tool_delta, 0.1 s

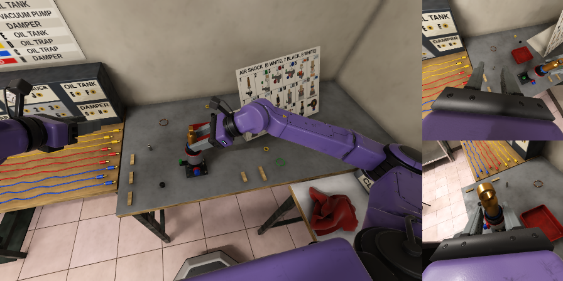R -48 468 354, -81 59 5, 6 -1 100, 43. L -325 362 331, 24 61 76, 95 0 -30, 39. Base. Camera 652, 0 80 60, 100 0 0

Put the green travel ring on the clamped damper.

R481503463501499499500 L500500500 B500500500
